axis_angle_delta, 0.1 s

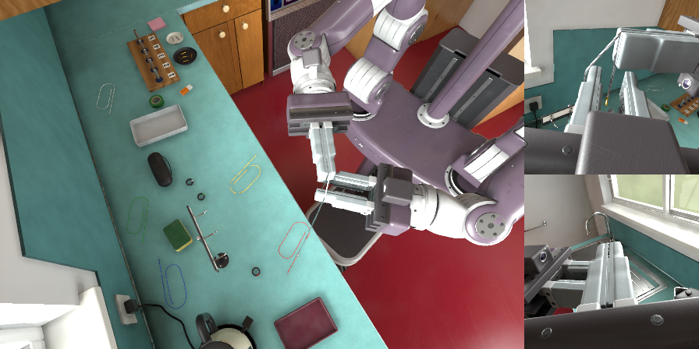R 480 -39 646, 67 75 -3, 75 -67 0, 0. L 485 -29 609, 53 -85 1, -85 -53 1, 21. Base. Camera 668 38 1032, -27 -32 -91, -72 70 -3

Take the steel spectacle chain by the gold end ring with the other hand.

right position: 0.0 0.0 0.0; gripper: 0.0
left position: -0.1 0.3 0.0; rotation: 0.00 0.01 -1.00 7.0
